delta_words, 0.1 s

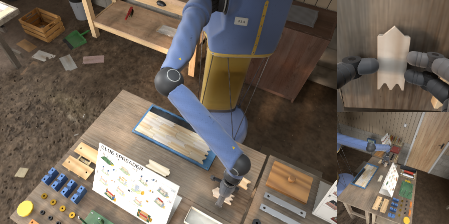R 261 1307 427, 0 100 1, 50 -1 87, 38, tips 0 -32 159, 15 29 160, -15 29 160. Base. Camera 1326, -1 81 58, 100 1 0

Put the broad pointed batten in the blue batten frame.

R up 2 close 15t500507497i500495498m500495498 B500500500
